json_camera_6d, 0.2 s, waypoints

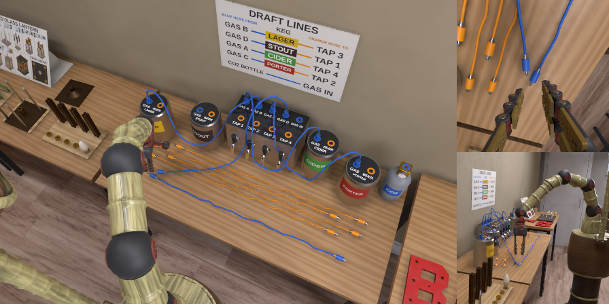R -335 51 1589, -9 52 85, -3 85 -52, 32. Base. Camera 2242, -6 -53 -85
{"arm": {"position": [-0.335, 0.051, 1.589], "rotation": [0.995, 0.075, 0.065, -0.030, 0.851, -0.525], "gripper": 0.032}, "base": [0.000, 0.000, 0.000]}

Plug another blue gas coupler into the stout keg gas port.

{"arm": {"position": [-0.326, 0.057, 1.624], "rotation": [0.994, 0.084, 0.069, -0.036, 0.854, -0.518], "gripper": 0.032}, "base": [0.000, 0.000, 0.000]}
